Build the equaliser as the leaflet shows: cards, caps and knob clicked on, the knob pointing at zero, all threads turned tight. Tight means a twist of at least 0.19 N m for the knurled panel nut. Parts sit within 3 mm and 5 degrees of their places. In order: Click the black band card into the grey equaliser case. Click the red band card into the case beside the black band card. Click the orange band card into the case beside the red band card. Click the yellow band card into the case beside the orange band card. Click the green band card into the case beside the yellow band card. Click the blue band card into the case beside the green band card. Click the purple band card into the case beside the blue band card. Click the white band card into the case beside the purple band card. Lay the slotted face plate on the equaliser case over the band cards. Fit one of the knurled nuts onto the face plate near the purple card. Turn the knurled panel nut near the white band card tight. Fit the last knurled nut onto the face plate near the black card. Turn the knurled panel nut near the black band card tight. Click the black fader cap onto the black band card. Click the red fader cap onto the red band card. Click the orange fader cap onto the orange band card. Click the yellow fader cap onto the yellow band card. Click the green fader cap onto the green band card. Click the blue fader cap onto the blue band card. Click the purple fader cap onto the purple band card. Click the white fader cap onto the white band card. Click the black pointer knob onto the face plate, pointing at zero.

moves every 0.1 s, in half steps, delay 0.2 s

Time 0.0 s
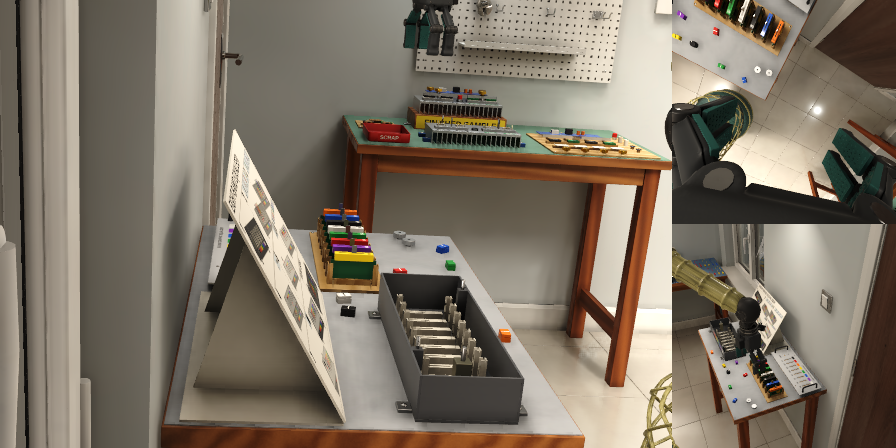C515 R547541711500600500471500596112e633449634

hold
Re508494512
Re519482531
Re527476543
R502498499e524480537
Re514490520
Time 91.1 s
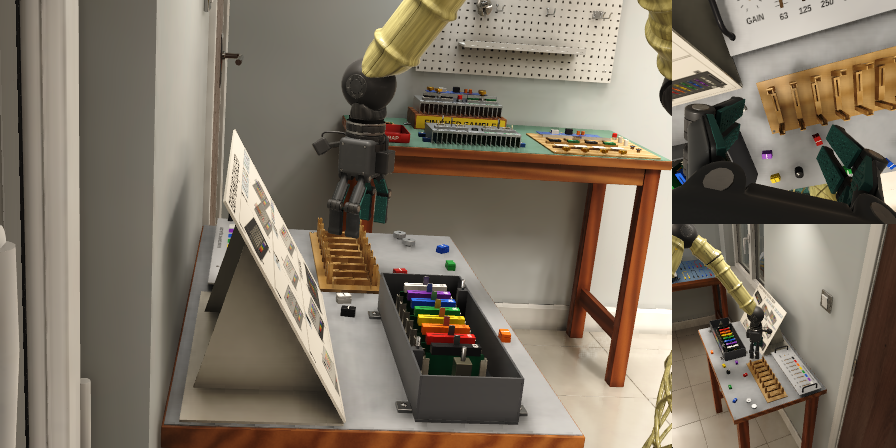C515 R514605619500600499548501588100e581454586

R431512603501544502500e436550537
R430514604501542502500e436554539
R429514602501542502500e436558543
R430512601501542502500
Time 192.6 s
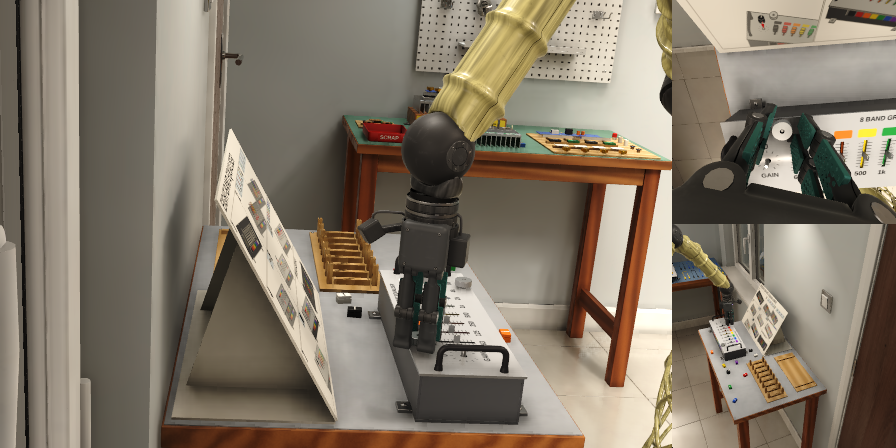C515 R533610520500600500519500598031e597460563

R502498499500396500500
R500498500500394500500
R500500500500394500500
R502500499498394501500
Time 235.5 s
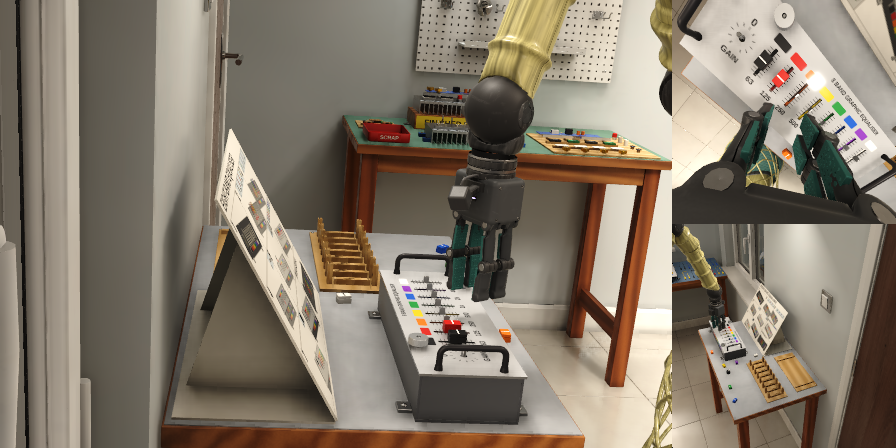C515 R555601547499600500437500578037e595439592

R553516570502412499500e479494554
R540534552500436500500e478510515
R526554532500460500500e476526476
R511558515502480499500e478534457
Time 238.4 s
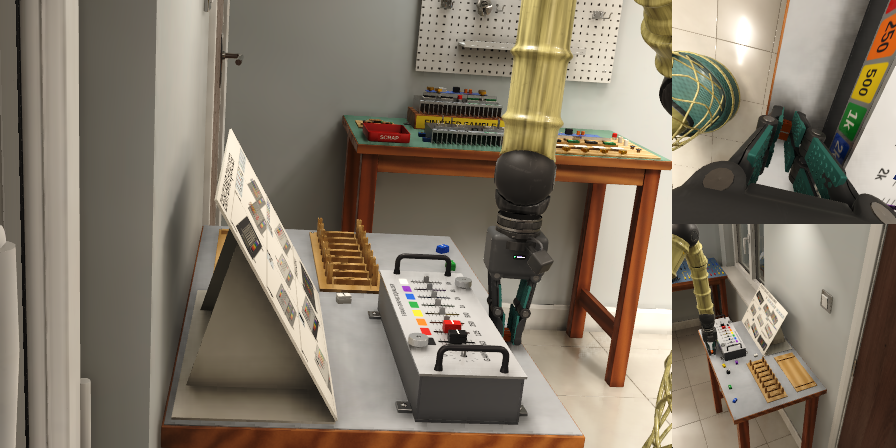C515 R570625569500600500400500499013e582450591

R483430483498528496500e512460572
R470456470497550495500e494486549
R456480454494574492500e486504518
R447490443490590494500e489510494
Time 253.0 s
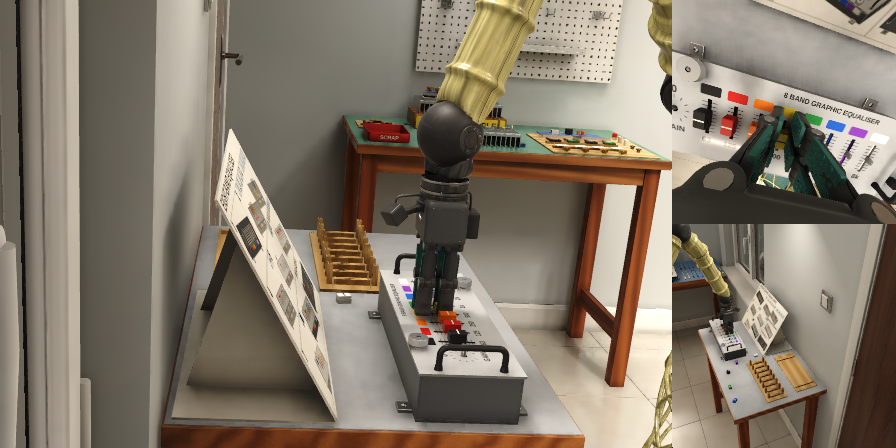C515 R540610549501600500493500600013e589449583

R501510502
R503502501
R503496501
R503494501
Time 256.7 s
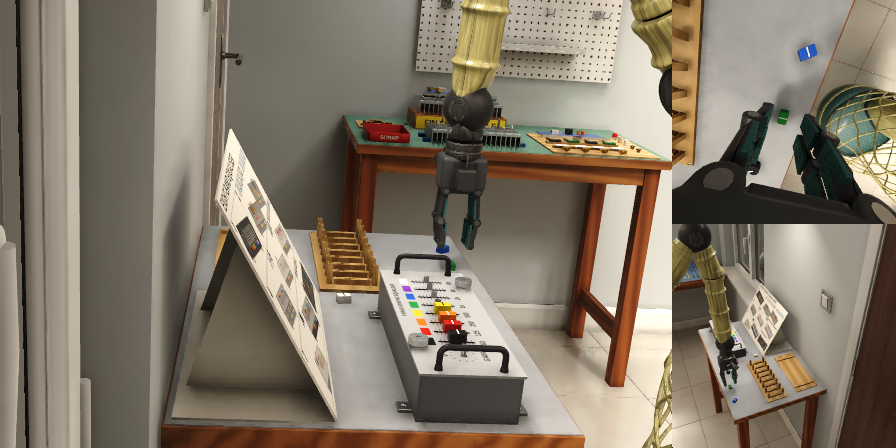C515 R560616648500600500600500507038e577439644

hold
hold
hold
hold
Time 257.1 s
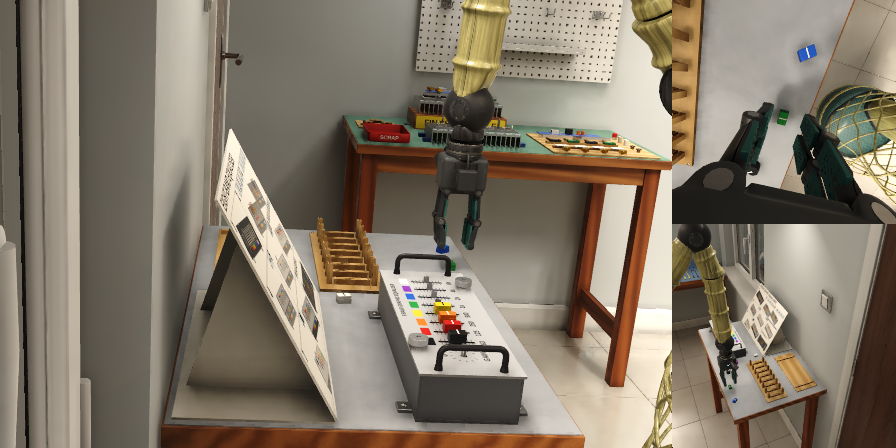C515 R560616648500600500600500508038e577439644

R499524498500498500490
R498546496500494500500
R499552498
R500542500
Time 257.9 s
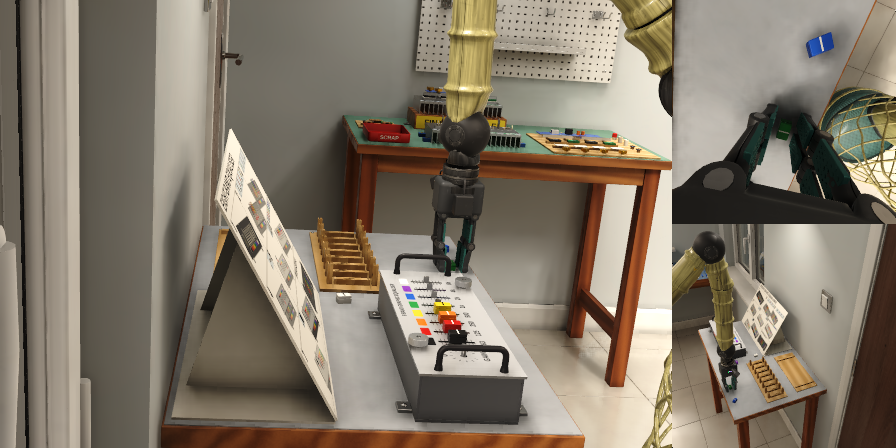C515 R560627648500600500599500510028e566449650

hold
hold
hold
hold
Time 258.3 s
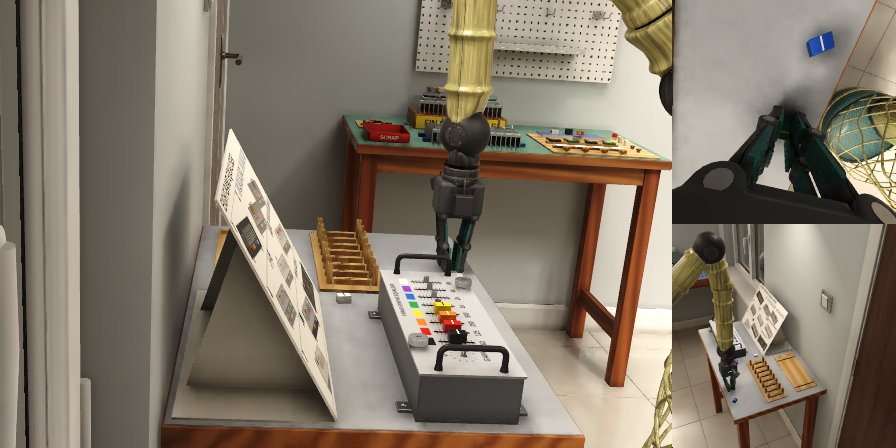C515 R560627648500600500599500510013e566449650

R496486478500488500500
R492470451501476502500
R487454420503462505500
R484442399501452506500
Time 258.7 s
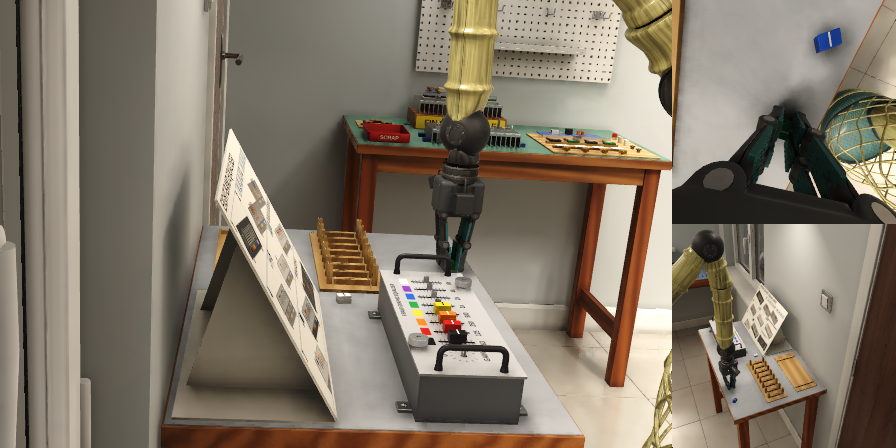C515 R559625645500600500599500516013e567448647

R482436391499446507500
R479436390499444507500
R477438389498444505500
R478436387496444506500
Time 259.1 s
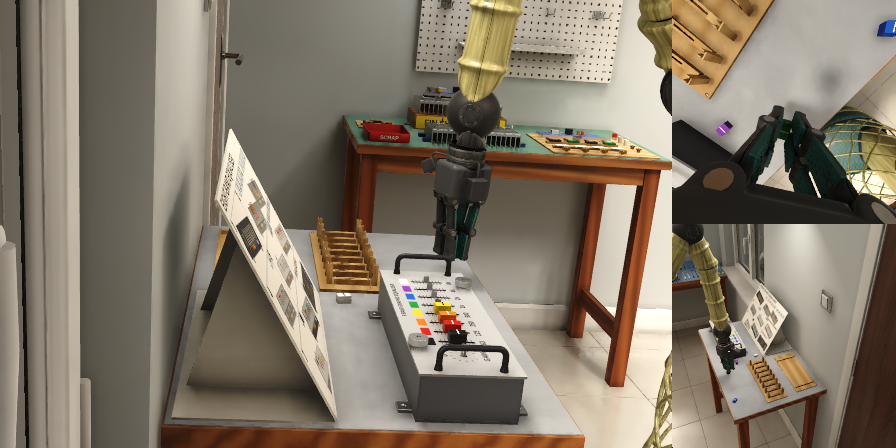C515 R556612623495600500586504551013e580438625

R478434387496444506500e565466478
R479436390496444506500e555472490
R476436388494444505500e547476500
R477436385494444505500e535480508
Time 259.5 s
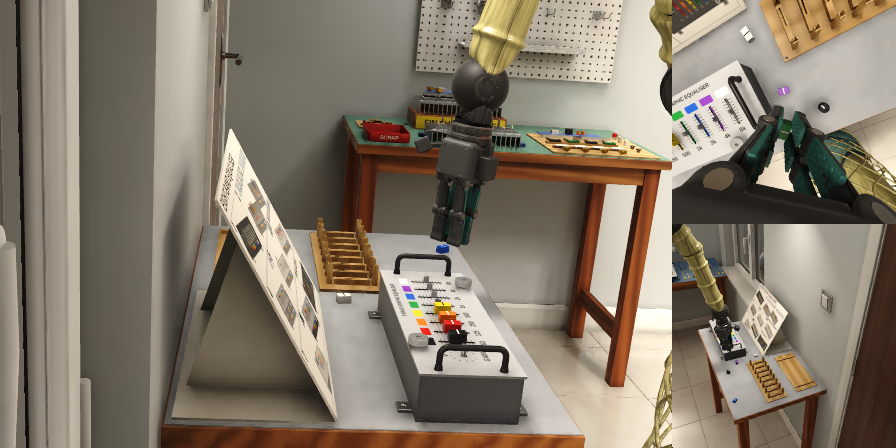C515 R551598598491600496556508582013e597430612

R477438385494444505500
R478448391493446503500
R480480406495452503500
R486518427495464503500
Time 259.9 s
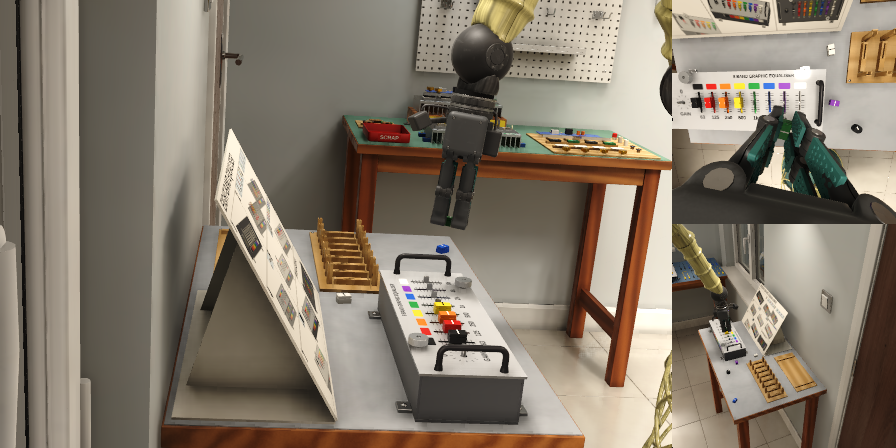C515 R546585573490599489517513598013e606426611

R491564453495478503500
R493592477496488502500
R497586493
R500562500
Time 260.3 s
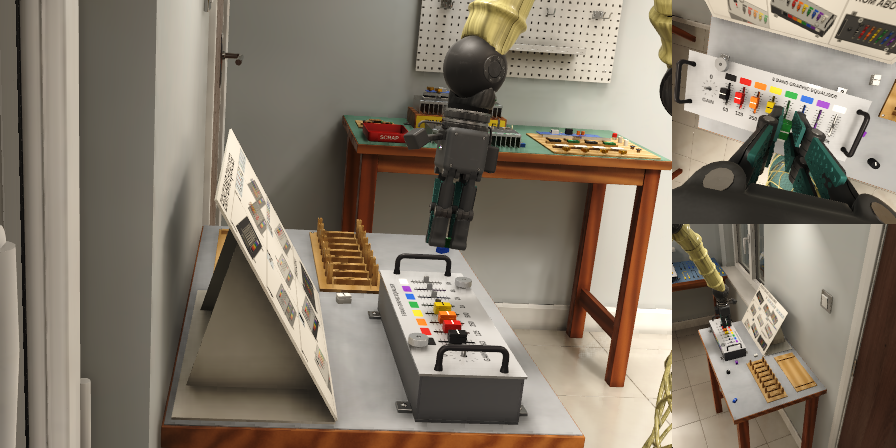C515 R544593559492598485493515599013e597431609

R504530503
R504508503
hold
hold
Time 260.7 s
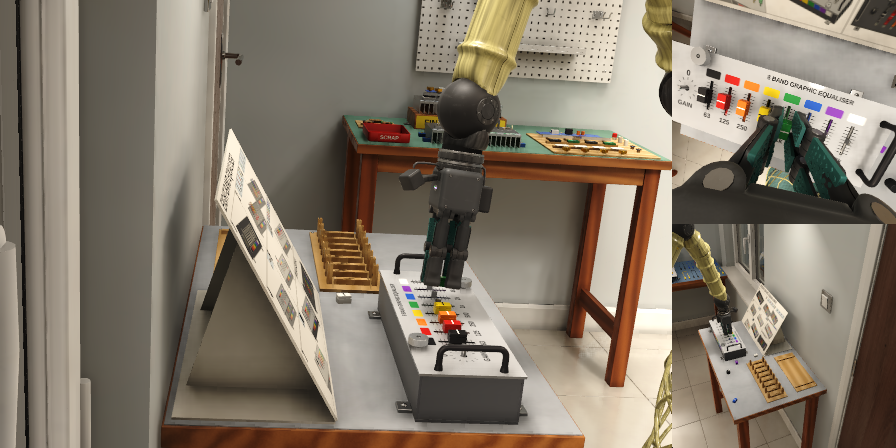C515 R543604558492598484492516598013e587439605

hold
hold
R503508501
R503516501
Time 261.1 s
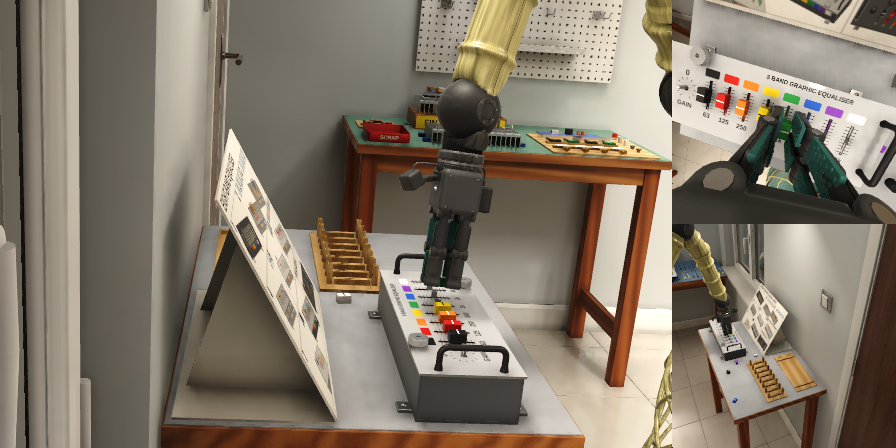C515 R543604559492598484492516598013e587439605

R501520502
R500516500
R502510499
R503506496
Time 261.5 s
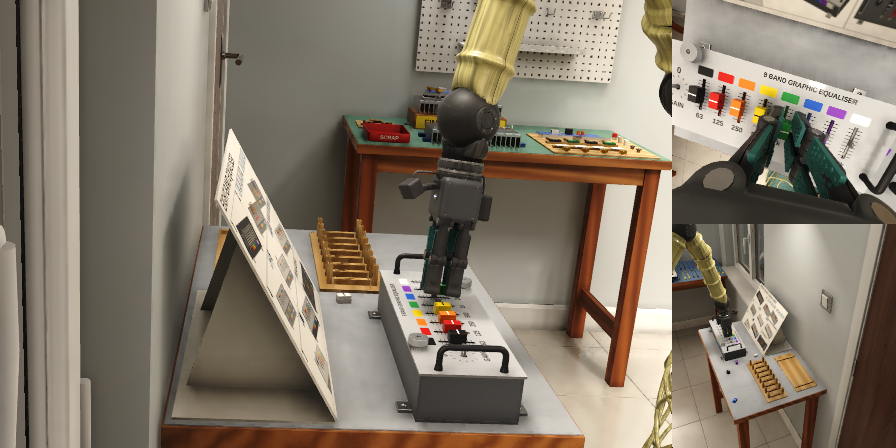C515 R544607559492598484492515598013e585441603

R502504495
R501502493
R501502493
R499502494
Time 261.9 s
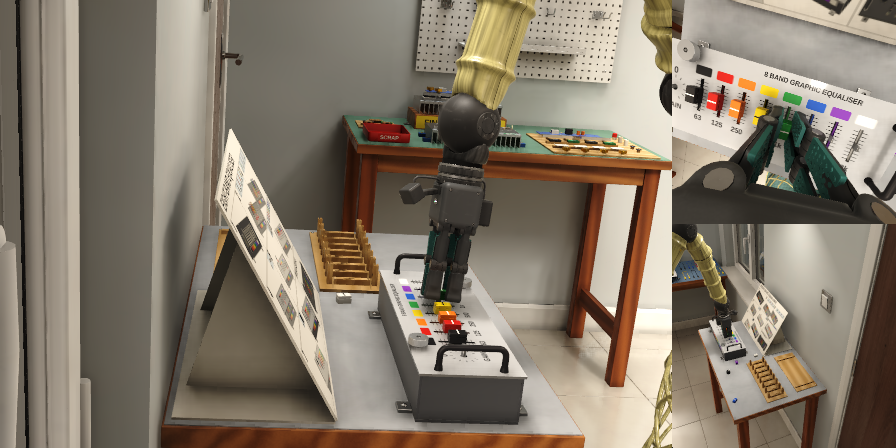C515 R544609558492598484492515598013e584443602

R494502496504500498500
R490504498509500496500
R493508499520500491500
R499512498527500487500
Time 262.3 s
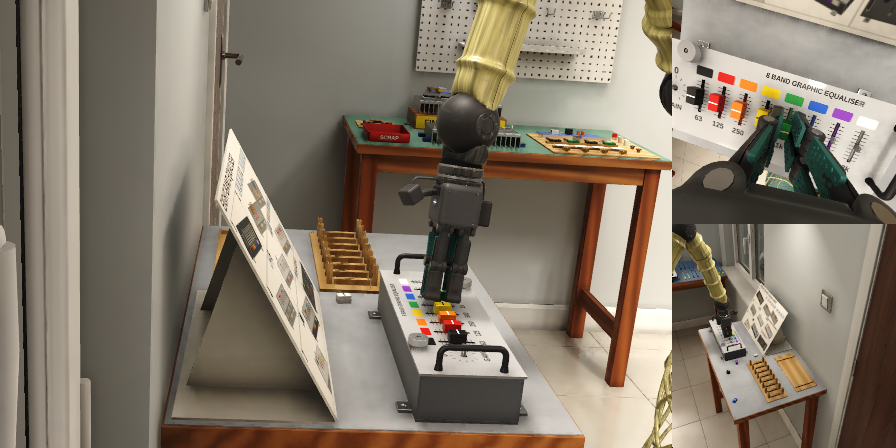C515 R544609557493599486492513599013e585443601

R503508496518500491500
hold
R502500504500500500500
hold
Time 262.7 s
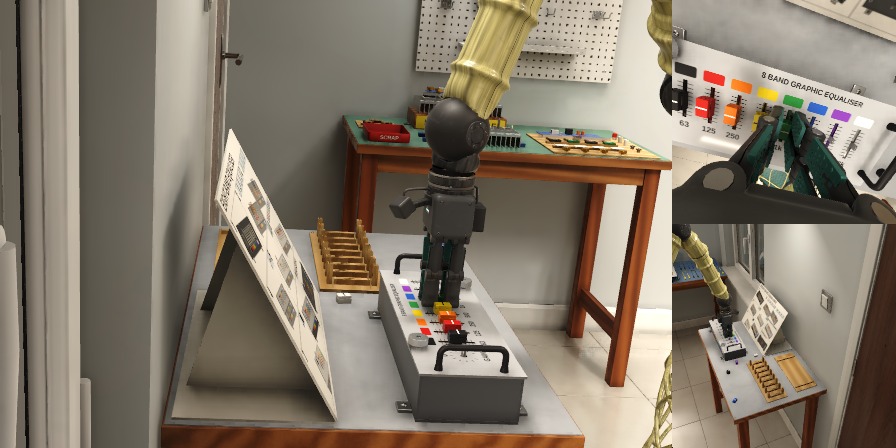C515 R543610557500600500493500600013e590446588

hold
R502508499
R503516501
R501524502
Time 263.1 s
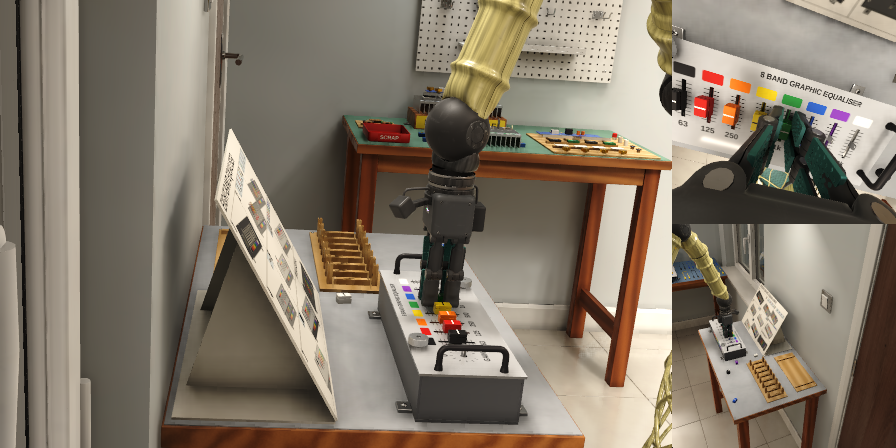C515 R543610557500600500493500600013e590446588

R501530502
R503530501
hold
hold
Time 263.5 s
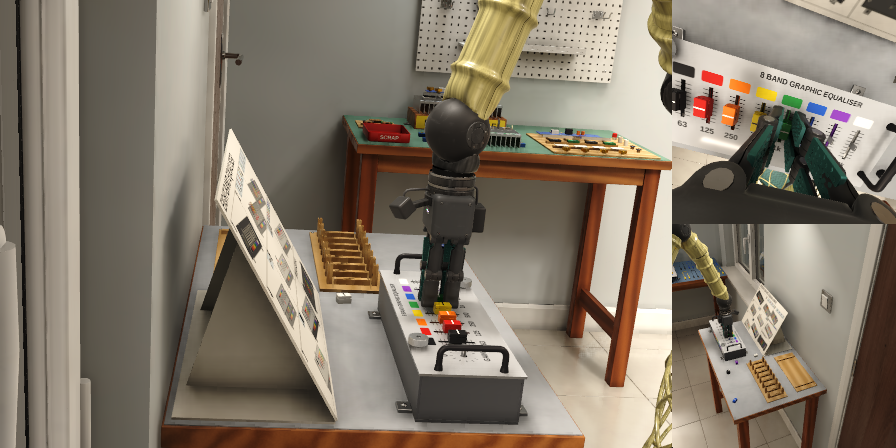C515 R543610557499600499493501600013e589446588

R501520502
R501508502
R503500501
R503494501
hold
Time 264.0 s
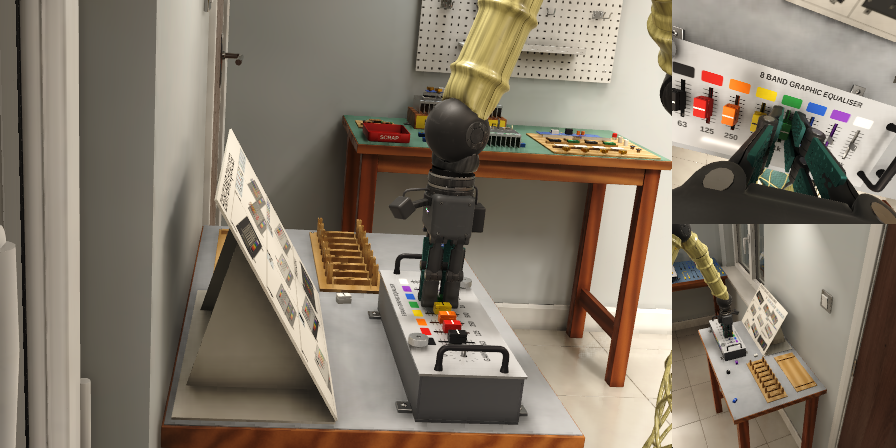C515 R543610557500600500493500600013e589446588

hold
R503494501500500500510
R503494501502500499507
hold
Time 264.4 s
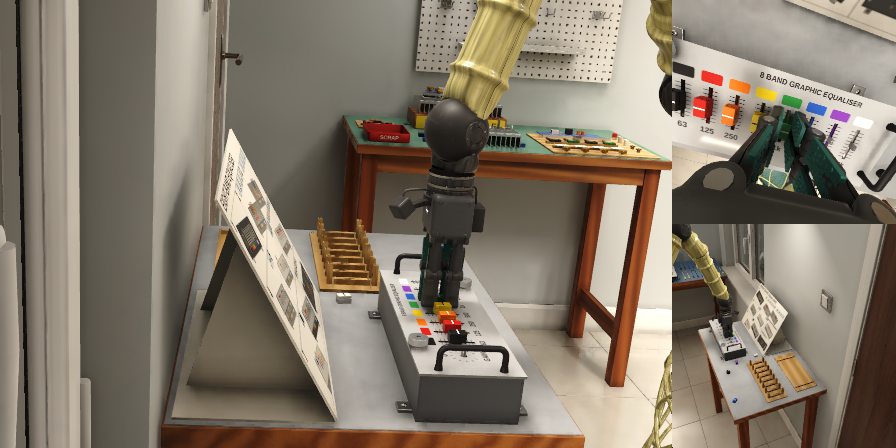C515 R543610557500600500493500600013e590446588

R500498500500500500500
hold
R500500500
hold
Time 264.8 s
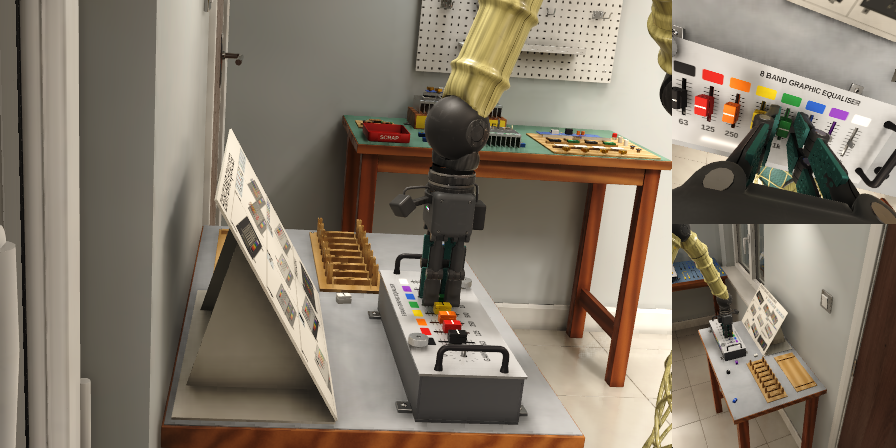C515 R543610557500600500493500600020e590446588

hold
hold
R500474500
R502446504
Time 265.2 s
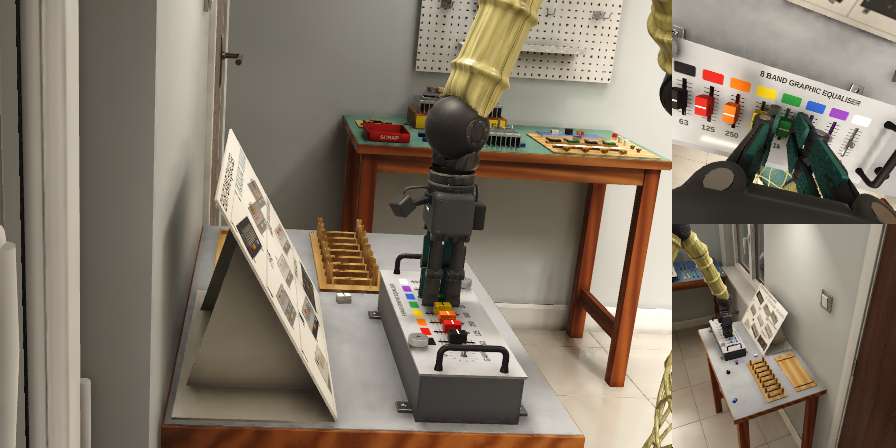C515 R543610557500600500493500600020e590446588

R504422518500498500500
R508416536500494500517
R511442566500488500500
R514476595500484500500
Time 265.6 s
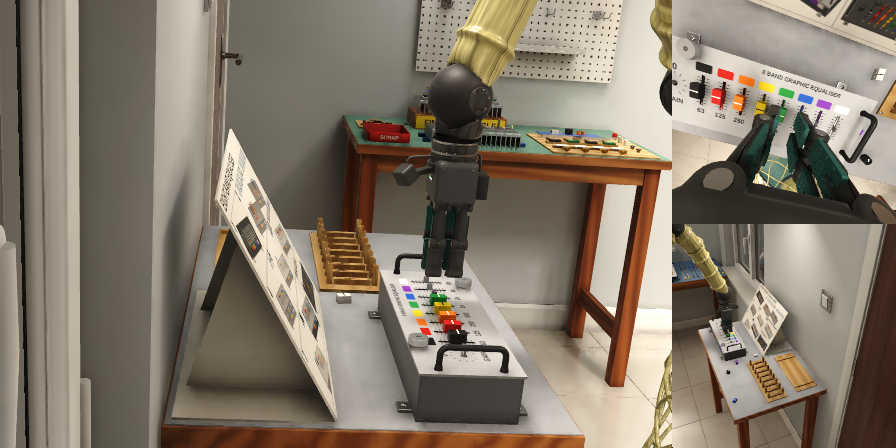C515 R543597560500600500491500600020e595439593

R515506612502480499500
R517524620502480499500
R520532623500480500500
R520532623501480502500
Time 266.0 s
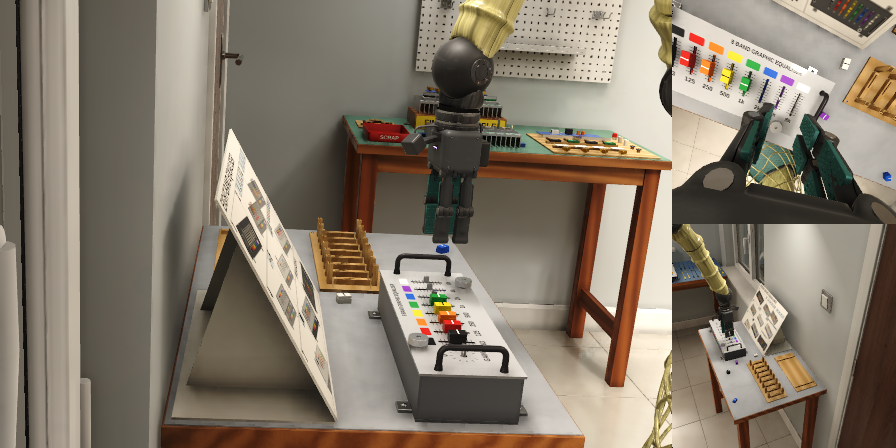C515 R546593581500600500479501598037e598431610

R520530623503478501500
R520532623503478501500
R519532624502480499500
R519532624502480499500
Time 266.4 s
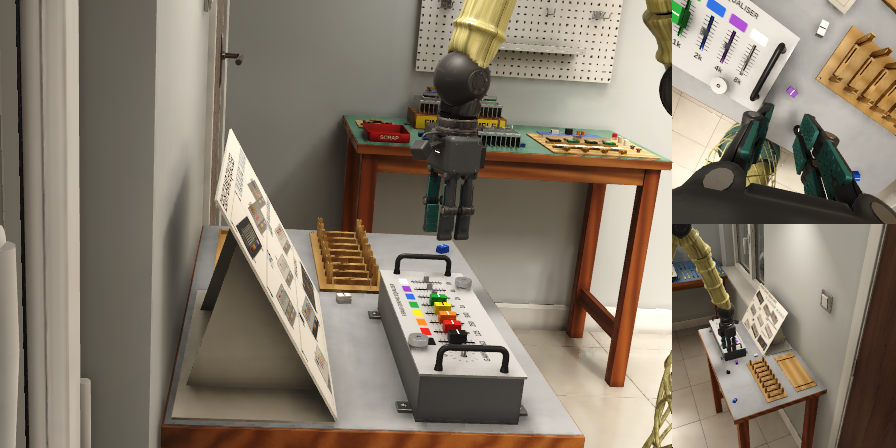C515 R550599608500600499464501593037e591430627

R520532623503478501500
R519530621503478501500
R519530621503480501500
R518530622503480501500
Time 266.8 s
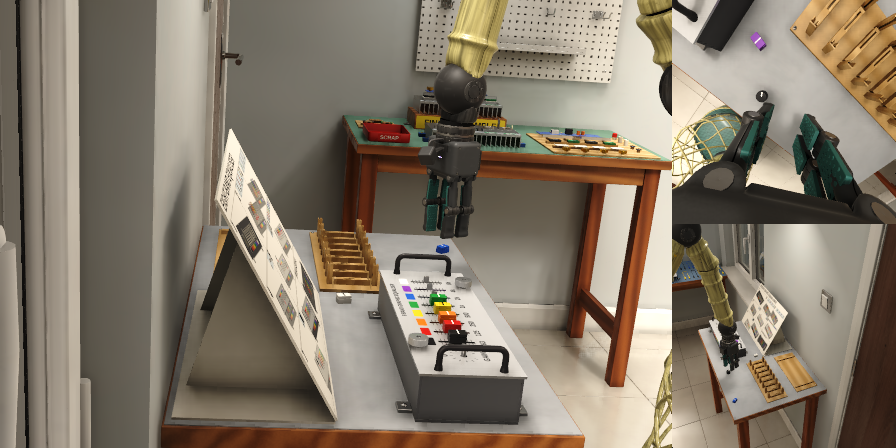C515 R554606635500600499449501586037e585433645

R515526608503482501500
R513522593503484501500
R511520581503486501500e490516536
R509516566503490501500e488512512
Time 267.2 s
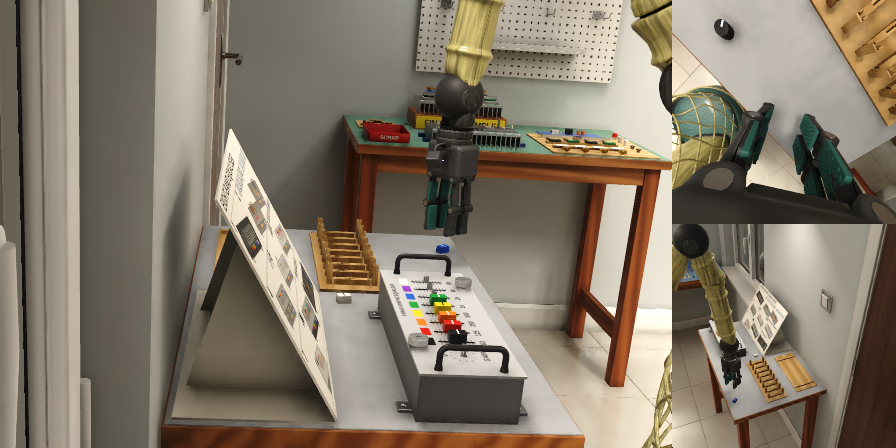C515 R558613660500600499437501578037e582437664

R505510548503494501500e490508498
R502504523503496501500e492504493
Re496502491
hold
